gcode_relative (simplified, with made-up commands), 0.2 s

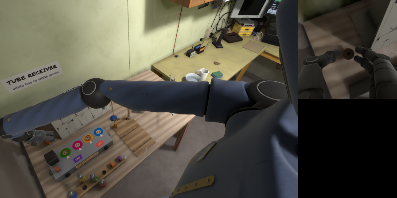R 970 154 881, 31 -24 -92, -62 -78 0, 43, tips 0 -33 177, 15 32 178, -15 32 178. Base. Camera 203 208 1837, 35 -57 -74, -82 -58 6

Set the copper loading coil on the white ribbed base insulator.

G91 G1 X1.0 Y0.4 Z-16.8 A0.0 B0.0 C0.0 S42.7
